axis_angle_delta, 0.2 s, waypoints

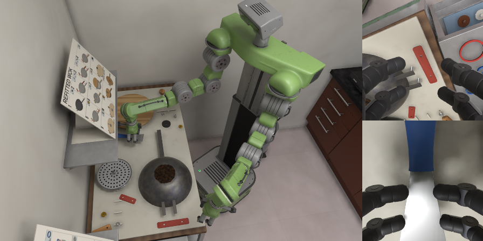R 565 -321 51, 1 0 -100, -66 -75 -1, 23, tips 18 -21 130, 18 18 129, -18 26 130, -18 -27 130. L 580 320 232, 12 -16 -98, 79 61 0, 38, tips 18 27 147, 18 -27 147, -18 -27 147, -18 26 146. Base. Camera 912 538 1327, -40 -48 -78, -79 61 2

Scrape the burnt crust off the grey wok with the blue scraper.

right position: -2.7 2.2 3.7; rotation: 0.32 0.94 0.13 0.5; gripper: 2.1; thumb: 0.0 0.1 0.0; index: 0.0 -0.2 -0.1; middle: 0.0 -0.3 0.0; ring: 0.0 0.5 -0.1
left position: 0.0 0.0 0.0; thumb: 0.0 0.0 0.0; index: 0.0 0.0 0.0; middle: 0.0 0.0 0.0; ring: 0.0 0.0 0.0
base: 0.0 0.0 0.0
